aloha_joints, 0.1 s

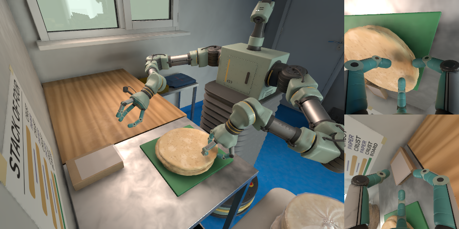R joints 79 43 -85 109 43 -69 -90, 675 -162 129, 87 18 -47, -46 -10 -88, 59, tips 0 -38 147, 33 19 147, -32 19 147. L joints 68 51 -64 122 111 -99 35, 455 165 65, 17 -33 -93, -42 83 -37, 49, tips 0 33 133, 28 -16 132, -28 -16 132. Torso joints 297. Base. Camera 903 467 583, -52 -65 -55, -79 61 3
[1.191, 0.882, -1.117, 2.136, 1.942, -1.734, 0.615, 0.35, 0.000, 0.033, 0.133, 0.028, -0.016, 0.132, -0.028, -0.016, 0.132, 1.372, 0.749, -1.484, 1.896, 0.753, -1.200, -1.571, 0.42, 0.000, -0.038, 0.147, 0.033, 0.019, 0.147, -0.032, 0.019, 0.147, 0.297, 0.000, 0.000, 0.000]

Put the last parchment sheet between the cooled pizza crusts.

[1.200, 0.861, -1.124, 2.126, 1.938, -1.738, 0.628, 0.34, 0.000, 0.032, 0.134, 0.029, -0.017, 0.134, -0.029, -0.017, 0.134, 1.372, 0.750, -1.484, 1.897, 0.753, -1.200, -1.571, 0.42, 0.000, -0.038, 0.147, 0.033, 0.019, 0.147, -0.032, 0.019, 0.147, 0.297, 0.000, 0.000, 0.000]
